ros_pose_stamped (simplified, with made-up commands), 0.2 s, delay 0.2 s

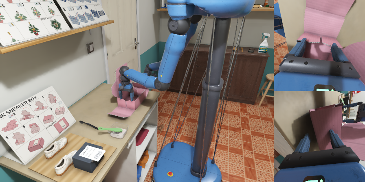R 469 -187 57, 1 87 -50, 1 50 87, 65. L 468 108 92, -1 0 -100, 100 1 -1, 83. Base. Camera -153 1226 807, 38 -80 -46, -91 -41 -3
right_pose: {position: {x: 0.4694, y: -0.1865, z: 0.0571}, orientation: {x: 0.006, y: 0.866, z: 0.500, w: 0.001}}
right_gripper: {position: 0.0647}
left_pose: {position: {x: 0.4683, y: 0.1083, z: 0.0922}, orientation: {x: -0.702, y: -0.712, z: 0.000, w: 0.004}}
left_gripper: {position: 0.0832}
base: {forward: 0.0000, left: 0.0000, turn_left: 0.000}

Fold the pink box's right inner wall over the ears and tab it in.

right_pose: {position: {x: 0.4705, y: -0.1498, z: 0.0747}, orientation: {x: 0.006, y: 0.878, z: 0.479, w: 0.002}}
right_gripper: {position: 0.0646}
left_pose: {position: {x: 0.4683, y: 0.1084, z: 0.0859}, orientation: {x: -0.702, y: -0.712, z: 0.002, w: 0.004}}
left_gripper: {position: 0.0830}
